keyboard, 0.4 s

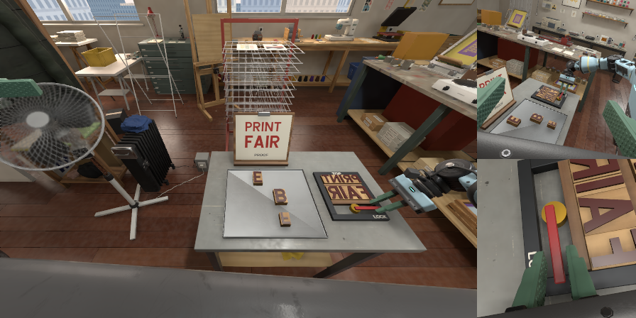R 486 510 277, -62 79 -3, -3 1 100, 22. L -277 87 169, 95 7 30, 30 1 -95, 110. Base. Camera 544, 0 71 71, 100 0 0

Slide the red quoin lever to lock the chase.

R> r8 z5
